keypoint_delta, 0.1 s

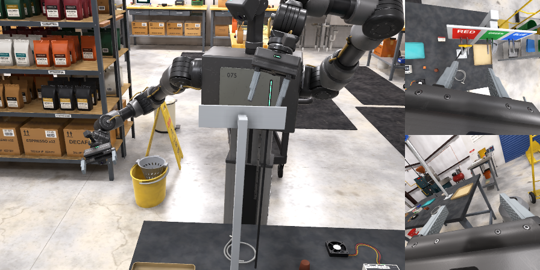R -391 692 1271, 24 7 -97, -95 24 -22, 110. L 157 291 881, -29 86 -42, -93 -16 31, 59. Base. Camera 840, 0 40 92, 100 -1 0

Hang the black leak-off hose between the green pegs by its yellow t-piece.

R500500500 L483461483531516491538503513 B500500500
